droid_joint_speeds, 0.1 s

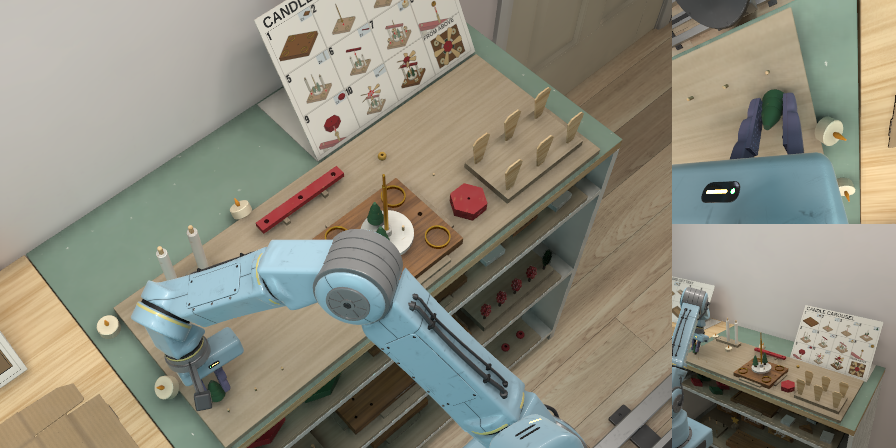R joints -16 41 23 88 -25 81 20, 487 289 48, -33 4 -94, 11 99 0, 23. Torso joints 451. Base. Camera -111 452 1400, 44 -32 -84, -65 -76 -5

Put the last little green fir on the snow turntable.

[0.03, -0.13, -0.02, -0.02, -0.01, 0.18, -0.02, 1.00, 0.000, 0.000, 0.000, 0.00]
